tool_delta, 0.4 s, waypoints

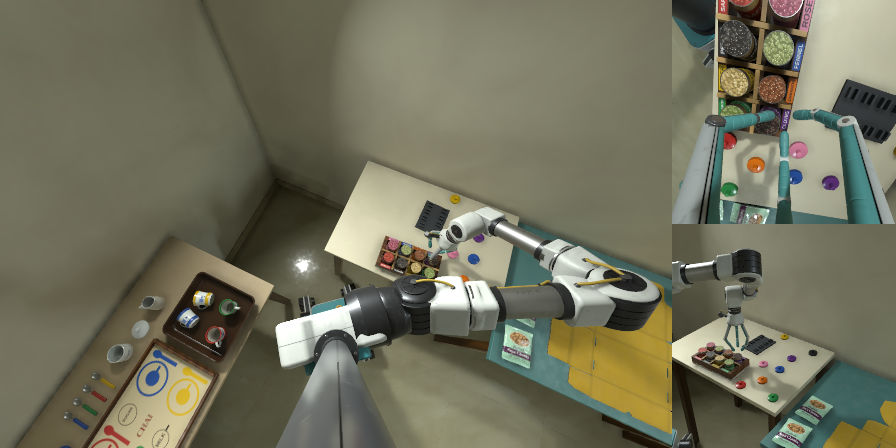R 408 1042 279, 0 100 0, 66 0 75, 32, tips 0 -23 199, 19 11 200, -19 11 200. Base. Camera 1142, -1 93 36, 100 1 0

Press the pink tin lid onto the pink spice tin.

R426582528500500532501t500500500i501500500m499500500 B500500500
